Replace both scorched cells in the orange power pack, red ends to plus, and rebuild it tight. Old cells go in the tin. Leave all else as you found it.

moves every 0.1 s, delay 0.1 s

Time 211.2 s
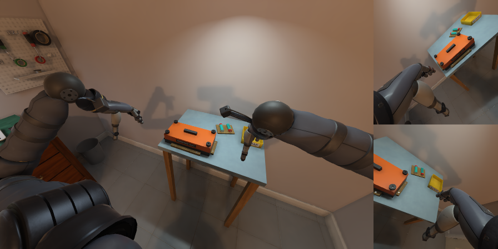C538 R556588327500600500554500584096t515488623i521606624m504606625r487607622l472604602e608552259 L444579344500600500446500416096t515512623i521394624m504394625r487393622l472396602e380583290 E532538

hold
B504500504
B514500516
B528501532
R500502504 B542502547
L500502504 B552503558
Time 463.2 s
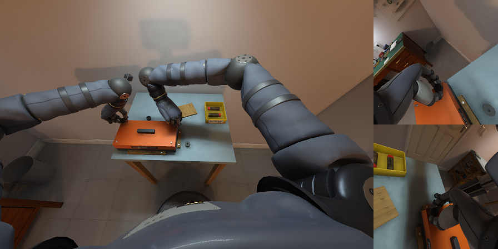C555 R486620338494600505573508432017t514528624i524559625m506561625r490543556l478542551e540554330 L423620341508600499599492491017t516473624i524440626m505442625r490457556l478459551e387554285 E486555

hold
Lt501482495i498512496m501504498
hold
L500501500
R500501500 L500501500500501500500
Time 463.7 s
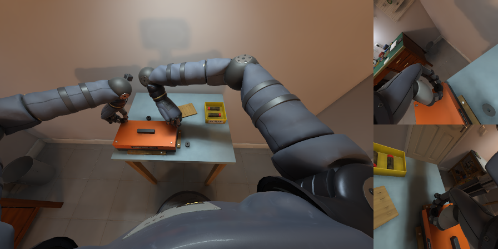C555 R486620338494600505573508432017t514528624i524559625m505561625r490543556l478542551e540554330 L423620341508600499599492491017t515473624i524440626m507441625r490457556l478459551e387554285 E486555

R500501500500501500500 L500501499
R499501500500503500500 L500501500500503500500
R499501500500510500500 L501501500500510500500
R499501499500520500500 L501501500500520500500
R499501499501536501500t503516496i498489496e517503502 L501501500500536500500e482492484
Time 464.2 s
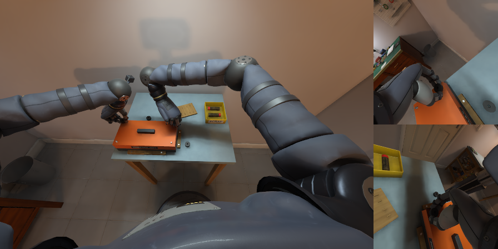C555 R485621338496600506561507421017t514528624i524559625m505561625r490543556l478542551e541555330 L423620341507600498597493475018t515473624i524441626m507441625r490457556l478459551e386554283 E486555

R498501500501550501500 L501501500500551499500
R498501500500557500500e535505502 L502501499499558499500e473492467
R498501501500559501500 L502501499499559500500
R499501502501559501500e546501499 L502501499500558500500e478495466
R500501502500557501500 L502502498500557500500e483492470
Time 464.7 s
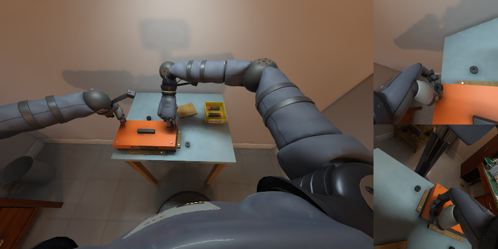C555 R485621337503600507465508407017t514528624i524559625m506561625r490543556l478542551e560557331 L423620341502600493530492405018t515472624i524439626m507440625r490457556l478459551e373550267 E486555

R500501502500549501500e540494495 L501501498500550499500
R500500502501542500500 L500501498499542499500
R501501502501538500500 L500502498499538499500t502485496i497514495m499507497
R501501502501537500500e522484495 L500502498500536500500e498501496
R501501502501536500500e516476496 L500501498500536500500e500501499
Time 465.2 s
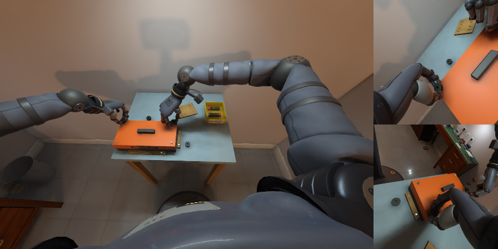C555 R485621337507600503409508460017t514529624i524559625m506561625r490543556l478542551e575552328 L424620341496600494453493412018t515472624i524439626m506440625r490457556l478459551e369547261 E486555

R502501502501536500500t504516495 L499502498499536500500
R502501501500535500500 L499502498499535500500e504507508
R502501501500532500500e500473497 L499501498499533500500
R502501501501531499500e494470498 L499501498499531500500
R502501500501530499500i497487495m501494498 L498502498499530500500
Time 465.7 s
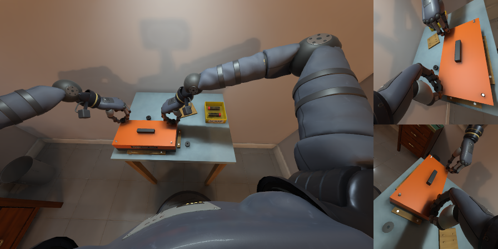C555 R484621338507600498402507521016t515529624i524560626m506562625r490543556l478542551e577538326 L424620341493600497410492456018t515472624i523439626m506440625r490457556l478459551e372550265 E486555

R502501500500532499500 L498501498499532500500
R502501500500535499500 L498501498499536501500
R502501500500537499500e492506503 L498502498500538501500
R502501499500542499500 L498502498500542501500
R502501499500551498500 L497501499499550501500e528503533
